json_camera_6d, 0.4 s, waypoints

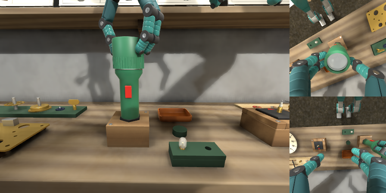R 160 -161 201, -1 97 24, -100 -1 0, 69, tips 0 -44 146, 12 42 146, -12 42 146. L -31 -95 243, 0 97 24, -85 -12 51, 51, tips 0 35 145, 12 -34 147, -12 -33 146. Base. Head 0 14. Camera 154, 0 -97 -24
{"right": {"position": [0.160, -0.161, 0.201], "rotation": [-0.007, 0.241, -0.970, -1.000, -0.012, 0.004], "gripper": 0.069, "thumb": [0.000, -0.044, 0.146], "index": [0.012, 0.042, 0.146], "middle": [-0.012, 0.042, 0.146]}, "left": {"position": [-0.031, -0.095, 0.243], "rotation": [-0.525, 0.204, -0.826, -0.851, -0.123, 0.511], "gripper": 0.051, "thumb": [0.000, 0.035, 0.145], "index": [0.012, -0.034, 0.147], "middle": [-0.012, -0.033, 0.146]}, "base": [0.000, 0.000, 0.000], "head": [-0.001, 0.244]}

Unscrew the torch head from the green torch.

{"right": {"position": [0.160, -0.161, 0.201], "rotation": [-0.007, 0.241, -0.970, -1.000, -0.013, 0.004], "gripper": 0.069, "thumb": [0.000, -0.044, 0.146], "index": [0.012, 0.043, 0.146], "middle": [-0.012, 0.043, 0.146]}, "left": {"position": [-0.031, -0.095, 0.243], "rotation": [-0.552, 0.195, -0.810, -0.834, -0.135, 0.536], "gripper": 0.057, "thumb": [0.000, 0.038, 0.145], "index": [0.012, -0.038, 0.147], "middle": [-0.012, -0.037, 0.147]}, "base": [0.000, 0.000, 0.000], "head": [-0.001, 0.243]}
